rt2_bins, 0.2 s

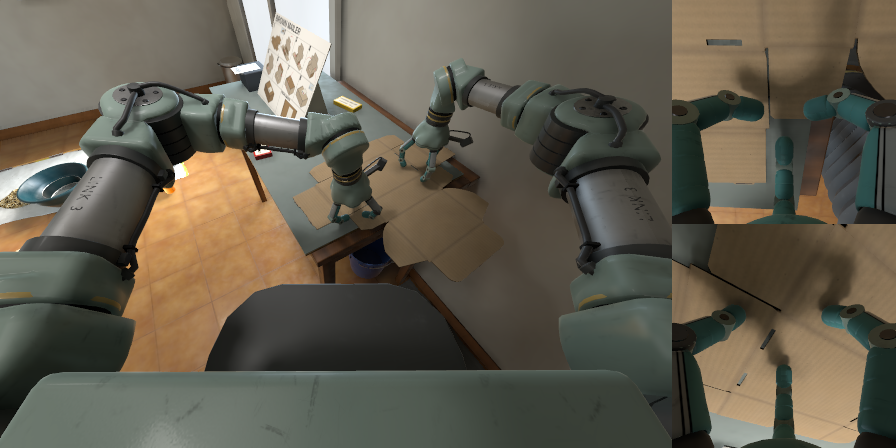R 649 -260 35, 0 0 -100, -56 83 0, 77, tips 0 -47 147, 40 23 147, -40 23 147. L 470 -53 34, 12 -17 -98, -44 -89 10, 39, tips 0 27 132, 23 -14 132, -24 -13 132. Base. Head 0 54. Camera 100 -1 494, 59 0 -81, 0 -100 0

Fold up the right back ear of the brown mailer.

0 128 128 124 128 128 128 117 128 128 128 128 128 128 128 128 128 128 127 121 128 128 128 185 128 128 128 128 128 128 128 128 128 128 128 128 128 128
